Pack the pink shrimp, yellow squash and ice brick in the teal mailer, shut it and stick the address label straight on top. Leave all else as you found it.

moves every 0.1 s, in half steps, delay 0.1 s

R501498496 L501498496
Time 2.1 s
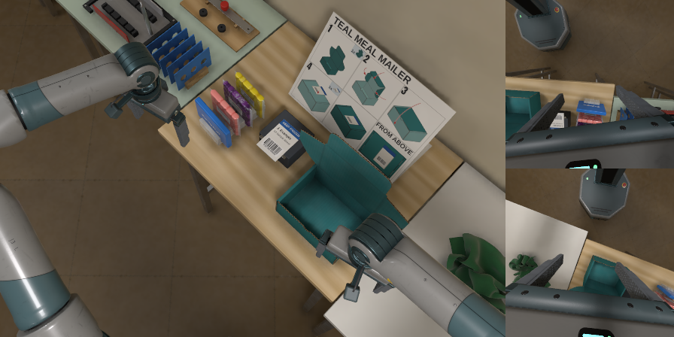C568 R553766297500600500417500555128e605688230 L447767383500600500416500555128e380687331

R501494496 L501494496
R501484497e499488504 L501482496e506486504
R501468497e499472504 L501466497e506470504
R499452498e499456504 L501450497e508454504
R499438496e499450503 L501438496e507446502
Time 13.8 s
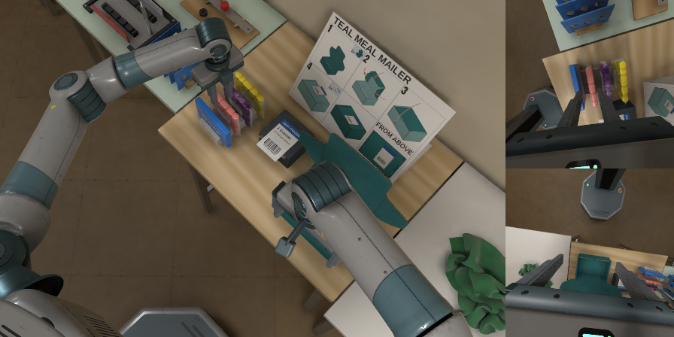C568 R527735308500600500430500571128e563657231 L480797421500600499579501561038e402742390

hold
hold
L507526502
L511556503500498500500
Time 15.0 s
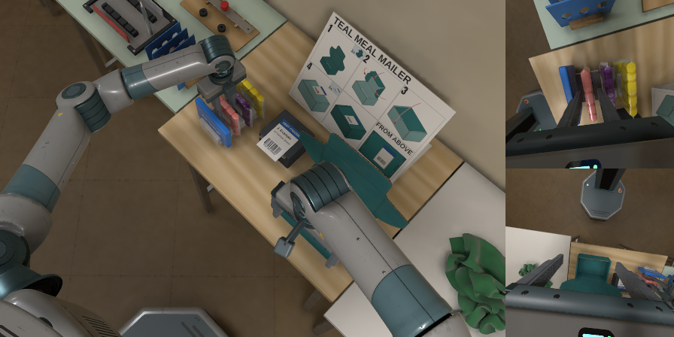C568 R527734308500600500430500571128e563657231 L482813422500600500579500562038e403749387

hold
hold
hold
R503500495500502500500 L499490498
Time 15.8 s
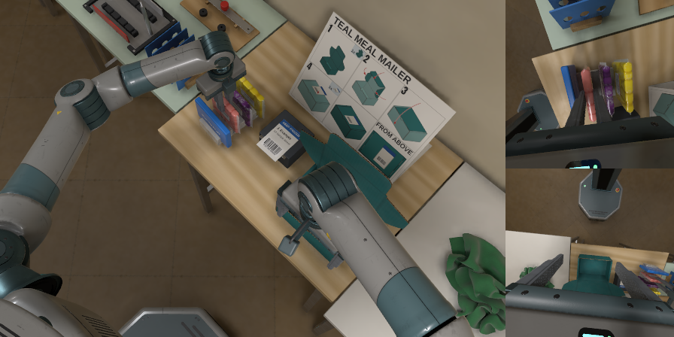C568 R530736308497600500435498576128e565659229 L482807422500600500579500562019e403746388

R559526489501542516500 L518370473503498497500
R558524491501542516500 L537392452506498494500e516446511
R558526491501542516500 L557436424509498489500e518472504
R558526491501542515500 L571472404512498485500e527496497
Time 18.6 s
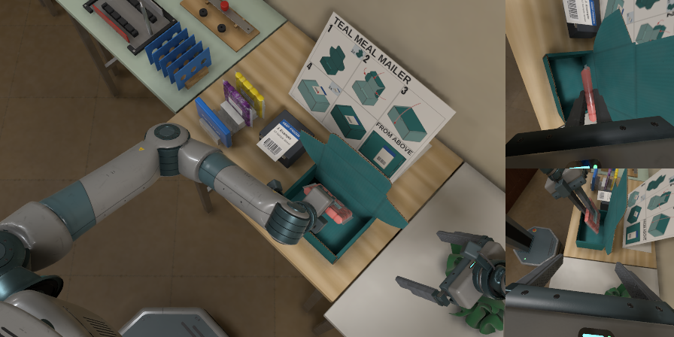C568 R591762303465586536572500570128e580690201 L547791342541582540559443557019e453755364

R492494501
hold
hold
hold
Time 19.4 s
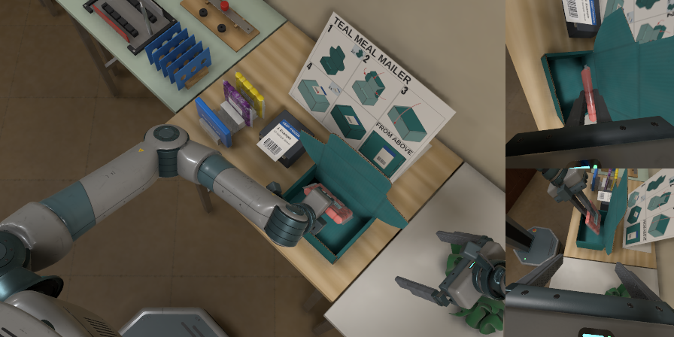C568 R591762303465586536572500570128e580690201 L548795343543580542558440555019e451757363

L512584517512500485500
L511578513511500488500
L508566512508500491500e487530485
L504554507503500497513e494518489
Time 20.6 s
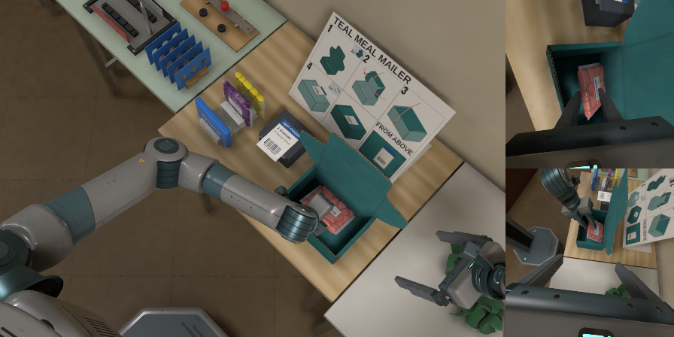C568 R591762303465586536572500570128e580690201 L548820344532589531564455562042e450764360

L489502493481500519500
L492500496
hold
hold
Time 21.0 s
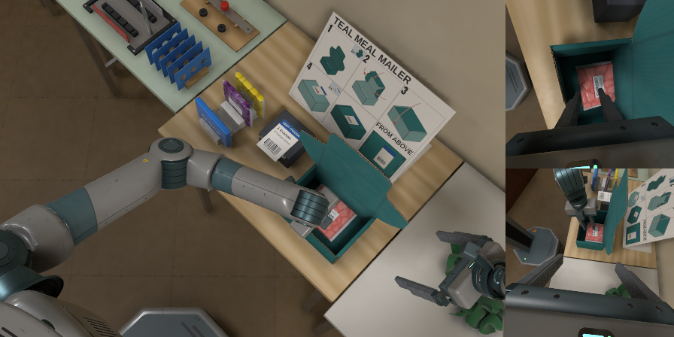C568 R591762303465586536572500570128e580690201 L547821343520596520569472567042e453762358

L495456497494500506500
L491416499487500513500
L481390513484500516500
L467400532484502516500
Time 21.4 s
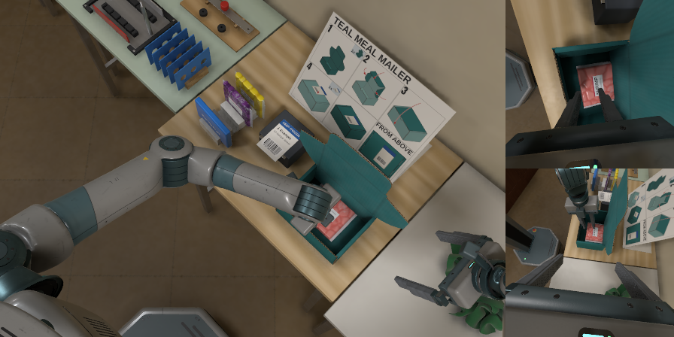C568 R591762303465586536572500570128e580690201 L546816343517597517570476568042e455759359

L449430561487502513500
L434462585492504509500
L426484601496504506500
L424492606497504505500
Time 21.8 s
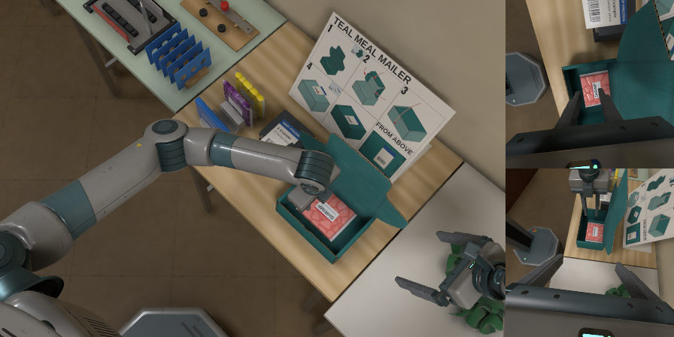C568 R591762303465586536572500570128e580690201 L539802351509599509572487568042e451751366

L427490604497504503500
L430490606497504503500
L433490609497502503500e439476544
L436492612497502505497
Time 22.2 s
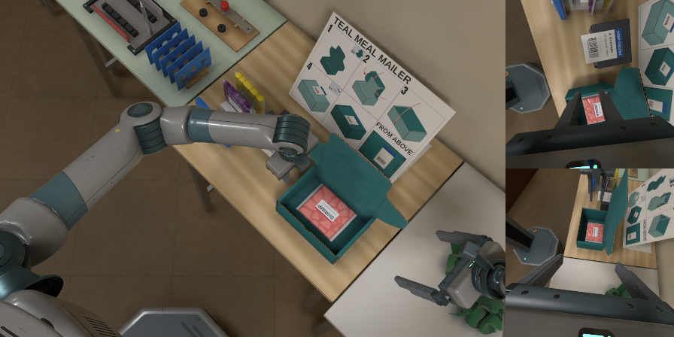C568 R591762303465586536572500570128e580690201 L526801370507600506574490566042e438749376

L439492615497502505500
L444492616497504503500
L448490616497504503500
L451490618497504503500
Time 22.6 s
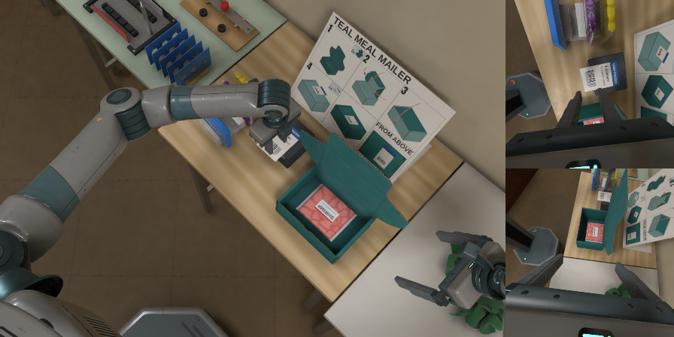C568 R591762303465586536572500570128e580690201 L516800390505600504575494565039e428745382

L455490618497504503500
L458490620499504503500
L460492619499504503500
L460492621499502504500
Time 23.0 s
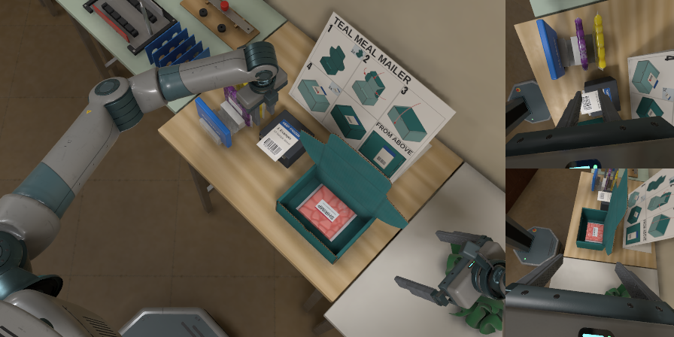C568 R591762303465586536572500570128e580690201 L508798410503600501577497564039e425740385

L462490620499502504500
L464492613
L473494578501502502500
hold
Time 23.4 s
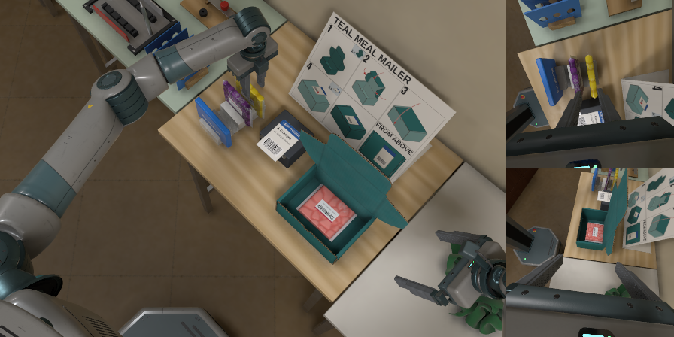C568 R591762303465586536572500570128e580690201 L502797432500600499578500562039e429733385

L494496508
hold
hold
hold
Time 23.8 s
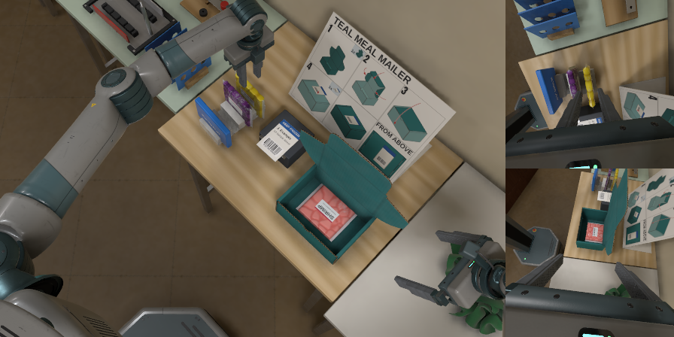C568 R591762303465586536572500570128e580690201 L500797437500600499579501562039e431731385

hold
L497500497
L498500494
hold
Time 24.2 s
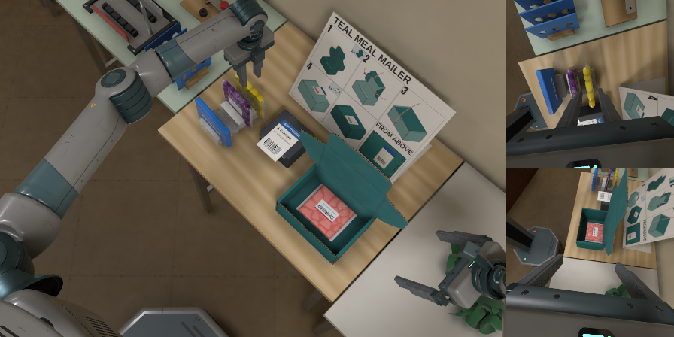C568 R591762303465586536572500570128e580690201 L500797437500600500579500562039e431731385

hold
hold
L497526497500498500500
L498556494500496500500
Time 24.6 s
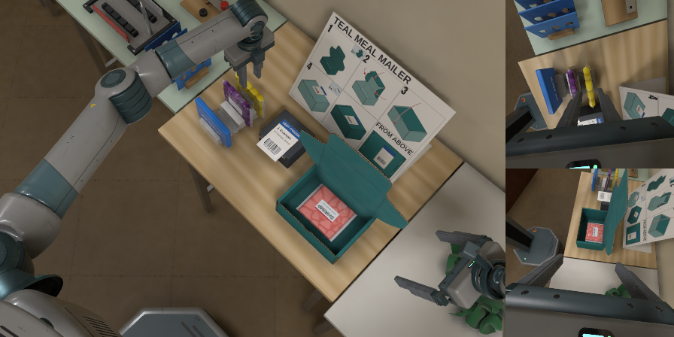C568 R591762303465586536572500570128e580690201 L500797436500600500579500562039e431731385

L498576494
L498574494
L499554496
L497534497
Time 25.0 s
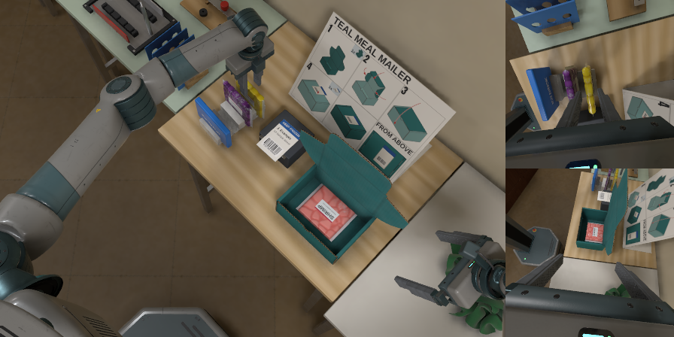C568 R591762303465586536572500570128e580690201 L500808436499600500577501563039e433736383

hold
hold
L497498497
L497498497502498499461
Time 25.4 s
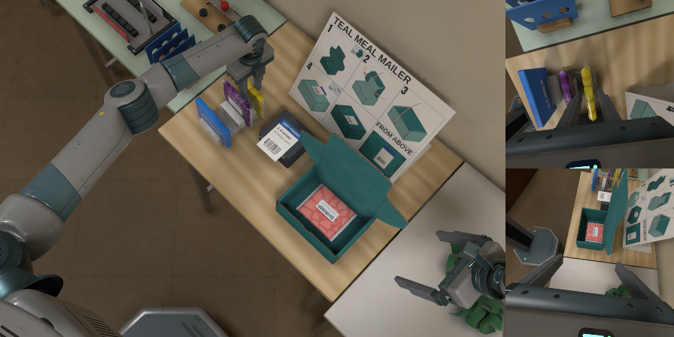C568 R591762303465586536572500570128e580690201 L500813436499600500577501563039e434738382

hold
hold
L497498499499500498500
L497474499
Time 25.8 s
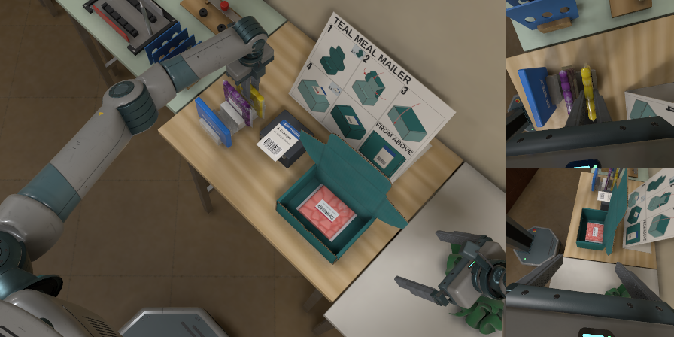C568 R591762303465586536572500570128e580690201 L500813436500600500577500564019e433739382

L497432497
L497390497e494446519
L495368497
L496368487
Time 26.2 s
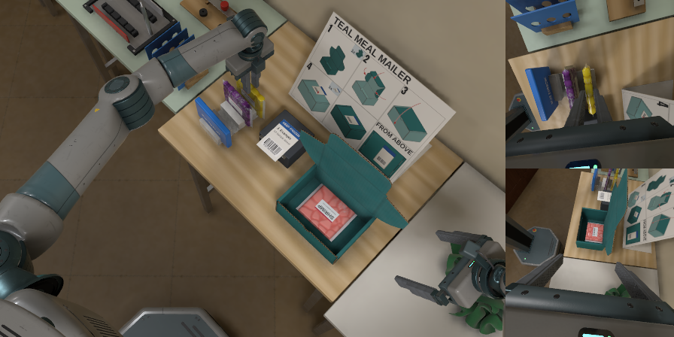C568 R591762303465586536572500570128e580690201 L500804436500600500577499564020e431735384

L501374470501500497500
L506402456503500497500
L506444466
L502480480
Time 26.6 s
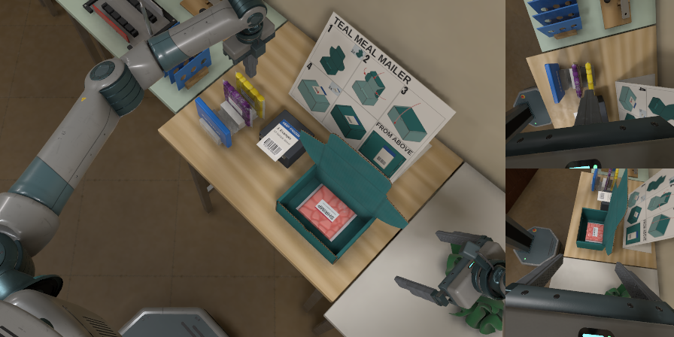C568 R591762303465586536572500570128e580690201 L501782432502600502577497564000e426727388

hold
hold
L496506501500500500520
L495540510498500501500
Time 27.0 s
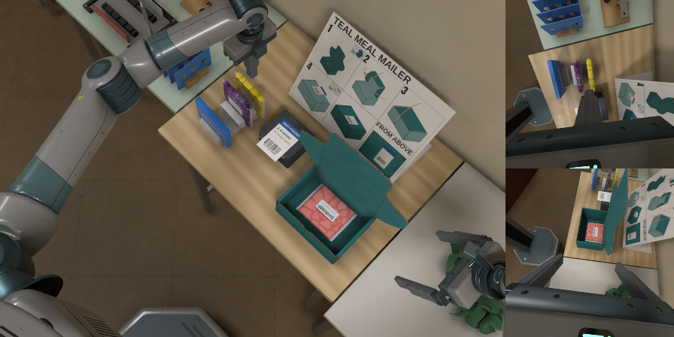C568 R591762303465586536572500570128e580690201 L502780430502600502577497564000e426726388

L494582519499502503536
L494614525497502503500
L494622525
L494618519498500501500
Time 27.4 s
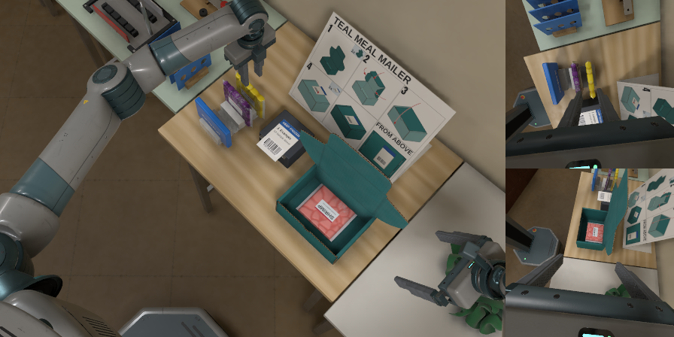C568 R591762303465586536572500570128e580690201 L501791433501600501578499563036e429730386

L494604508
L496574501
L497542497
L497516499
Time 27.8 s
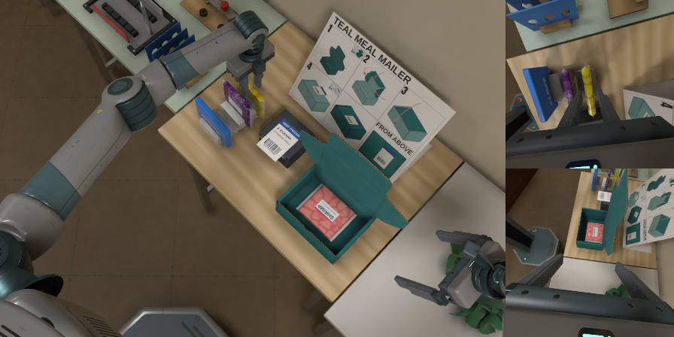C568 R591762303465586536572500570128e580690201 L501810436500600499578501563036e433737383

hold
hold
L497498497500500500464
L497498497
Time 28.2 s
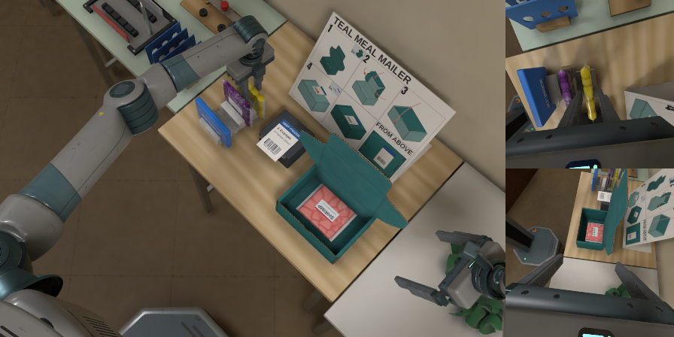C568 R591762303465586536572500570128e580690201 L501813436500600500578500563036e434739382

hold
hold
L497490497
L497452497
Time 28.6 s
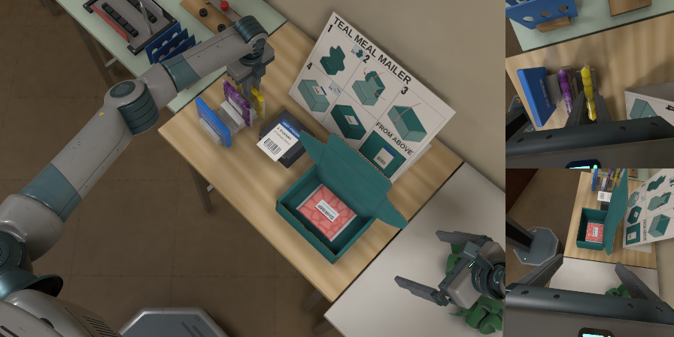C568 R591762303465586536572500570128e580690201 L501813436500600500578500563019e434739382

L497408499
L497374499
L496366493e499436515
L499370477501500497500e485444518
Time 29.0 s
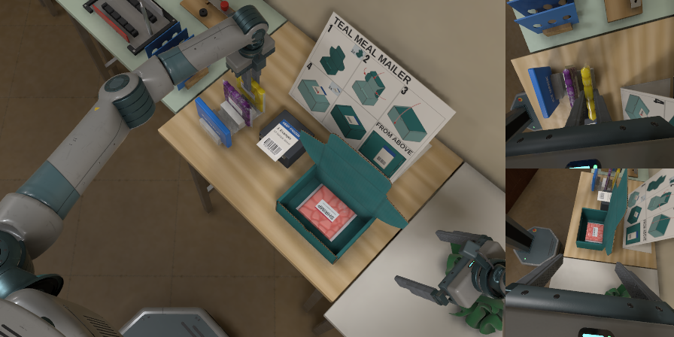C568 R591762303465586536572500570128e580690201 L501801436500600500577500563019e432734384

L503382459503500497500
L511412431508500491500
L515440406511498488500
L521468387512498485500
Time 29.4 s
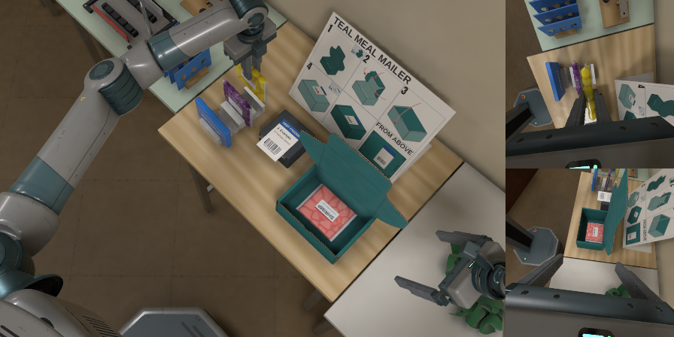C568 R591762303465586536572500570128e580690201 L502780430502600503577496563019e425727388

L526482377509498484500
L534494375508498485500
L540502375508498487500
L548510379511498484500
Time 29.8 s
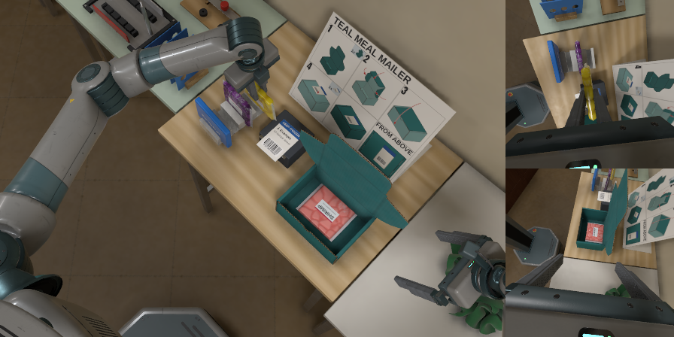C568 R591762303465586536572500570128e580690201 L507776410511599511576484563019e418733389

L554516379515498480500e524536484
L557518382518498477500
L559520385518496477500
L560522389516496480500
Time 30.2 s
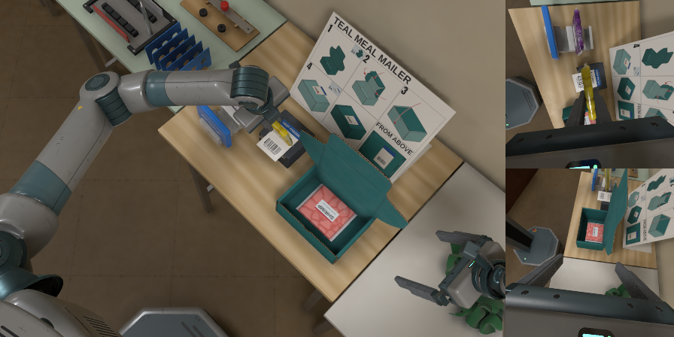C568 R591762303465586536572500570128e580690201 L516779390522596520572470563019e421739387

L562526389516498480500
L563526391516498480500
L563528391515498480500
L563526392515498480500
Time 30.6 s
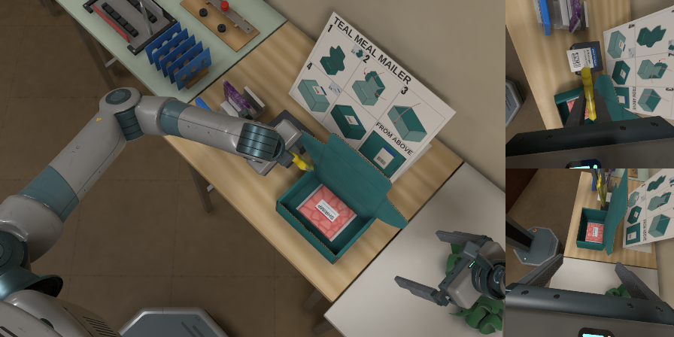C568 R591762303465586536572500570128e580690201 L528784371532589531566455560019e430747381

L563526392515498480500
L563526391516498480500
L559524394516498480500
L543516420512498485500
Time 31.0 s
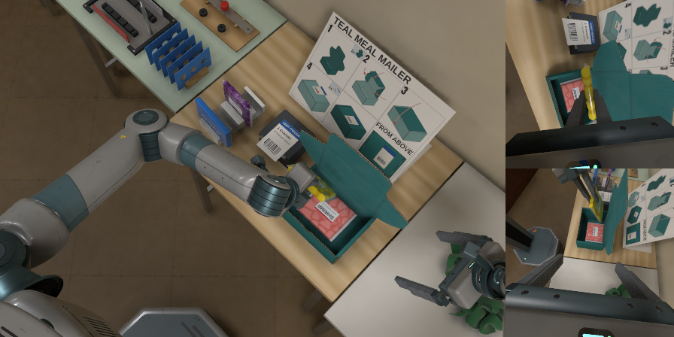C568 R591762303465586536572500570128e580690201 L540789352542582540559442556019e443754371

L521508457
hold
hold
hold
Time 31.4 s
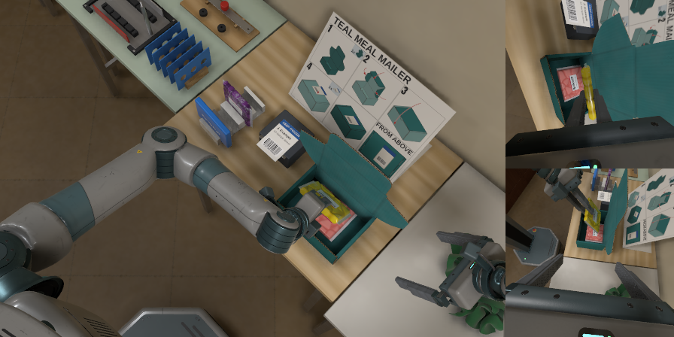C568 R591762303465586536572500570128e580690201 L546792342546577545555436554019e450758364

hold
L497496499
L497496499502500499500
L496494501
